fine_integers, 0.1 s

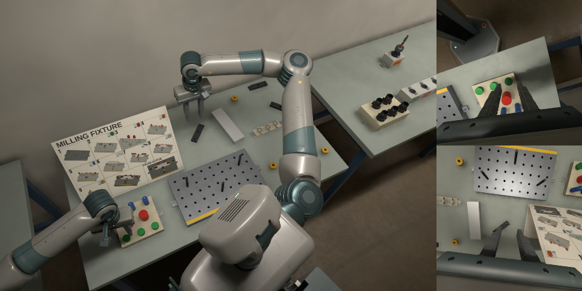R 593 -277 219, -1 0 -100, 29 96 0, 42. L 423 186 92, -1 1 -100, 43 90 0, 43. Base. Camera -5 166 1136, 39 -39 -83, -66 -75 4
59286,-27685,21883,-4547,-31016,-18,4224,42328,18569,9154,-6880,-30581,-91,4280,0,0,0

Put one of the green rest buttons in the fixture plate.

60181,-29966,17020,-5125,-30931,-35,4224,42254,18363,7140,-6910,-30623,-6,4280,2,18,0
